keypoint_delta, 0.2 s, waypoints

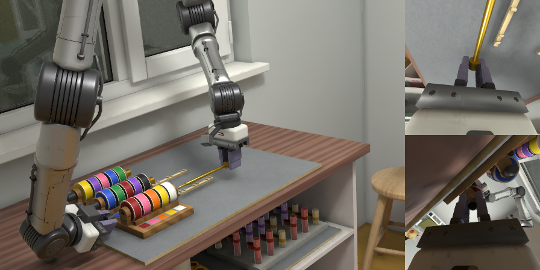R -269 577 1207, 53 30 79, -62 -50 60, 18. L 19 572 1493, 0 100 0, -72 0 70, 18. Camera 628, -3 31 95, 100 10 0

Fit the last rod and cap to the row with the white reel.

R500500500495496505505504495 L498500499506500493493500505
